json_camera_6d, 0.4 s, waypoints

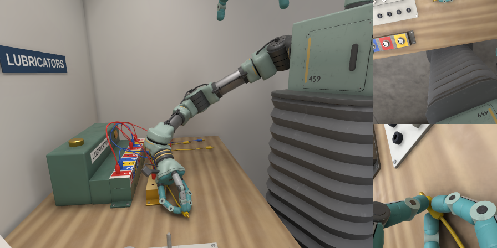R -12 237 595, 36 77 -52, -26 62 74, 11, tips 0 -17 146, 10 -1 142, -13 3 145. L 116 -248 443, 3 97 23, -40 -20 89, 142, tips 0 82 147, 71 -41 147, -71 -41 147. Base. Camera 384, -3 -97 -23
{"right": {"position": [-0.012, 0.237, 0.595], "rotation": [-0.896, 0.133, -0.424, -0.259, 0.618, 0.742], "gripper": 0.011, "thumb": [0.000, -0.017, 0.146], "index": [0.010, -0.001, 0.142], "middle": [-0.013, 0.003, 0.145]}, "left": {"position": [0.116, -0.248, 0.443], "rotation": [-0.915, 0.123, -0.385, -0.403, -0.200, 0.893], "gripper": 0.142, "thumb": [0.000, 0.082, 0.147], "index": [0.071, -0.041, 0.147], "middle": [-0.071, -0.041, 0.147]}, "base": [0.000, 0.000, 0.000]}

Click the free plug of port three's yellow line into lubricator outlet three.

{"right": {"position": [-0.012, 0.222, 0.591], "rotation": [-0.896, 0.135, -0.424, -0.258, 0.618, 0.742], "gripper": 0.000, "thumb": [0.000, -0.015, 0.145], "index": [-0.006, -0.001, 0.135], "middle": [0.006, -0.003, 0.134]}, "left": {"position": [0.116, -0.248, 0.443], "rotation": [-0.914, 0.122, -0.386, -0.404, -0.201, 0.893], "gripper": 0.142, "thumb": [0.000, 0.082, 0.147], "index": [0.071, -0.041, 0.147], "middle": [-0.071, -0.041, 0.147]}, "base": [0.000, 0.000, 0.000]}
